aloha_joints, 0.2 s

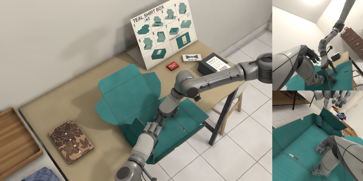R joints 61 41 -75 91 91 -48 -36, 626 -77 21, 0 -7 -100, 1 100 -7, 56, tips 13 15 134, 25 86 136, 7 87 135, -11 87 131. L joints 21 53 -52 110 -10 14 57, 547 89 150, 34 -68 -65, -29 58 -76, 56, tips 13 -15 134, 25 -87 135, 6 -87 135, -12 -87 131. Torso joints 760. Base. Camera 151 529 1148, 49 -41 -77, -64 -77 1
[0.361, 0.932, -0.901, 1.915, -0.172, 0.237, 1.000, 0.54, 0.013, -0.015, 0.134, 0.025, -0.087, 0.135, 0.006, -0.087, 0.135, -0.012, -0.087, 0.131, 1.071, 0.721, -1.316, 1.592, 1.584, -0.845, -0.626, 0.54, 0.013, 0.015, 0.134, 0.025, 0.086, 0.136, 0.007, 0.087, 0.135, -0.011, 0.087, 0.131, 0.760, 0.000, 0.000, 0.000]

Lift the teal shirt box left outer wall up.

[0.381, 1.001, -0.902, 1.879, -0.142, 0.320, 1.019, 0.52, 0.014, -0.017, 0.134, 0.025, -0.087, 0.135, 0.006, -0.087, 0.135, -0.012, -0.087, 0.131, 1.070, 0.711, -1.337, 1.582, 1.560, -0.851, -0.616, 0.53, 0.013, 0.015, 0.134, 0.026, 0.086, 0.136, 0.007, 0.086, 0.135, -0.011, 0.087, 0.131, 0.760, 0.000, 0.000, 0.000]
